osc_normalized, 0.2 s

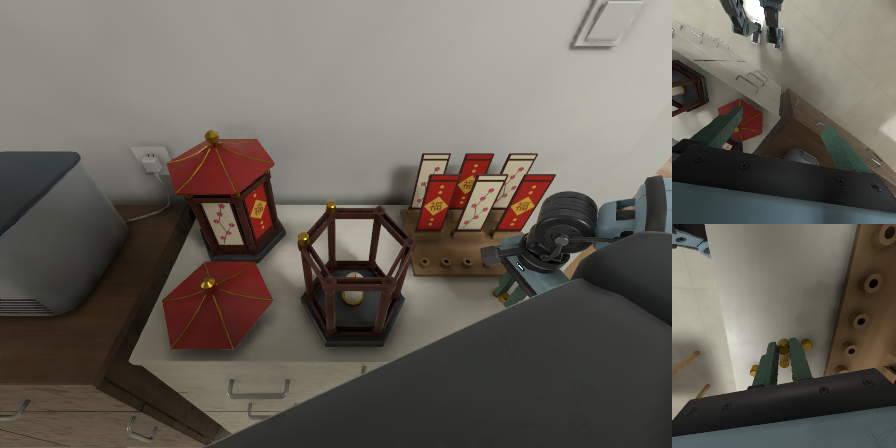R 260 -460 62, 0 0 -100, 99 -14 0, 17. L 270 226 372, 0 0 -100, 0 100 0, 110. Base. Head -23 46. Camera 108 -31 579, 64 -27 -72, -39 -92 0

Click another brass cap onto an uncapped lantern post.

[0.013, 0.047, 0.275, 0.000, 0.000, 0.000, 1.00, 0.000, 0.000, 0.000, 0.000, 0.000, 0.000, -1.00, 0.000, 0.000, 0.000, 0.000, 0.000]
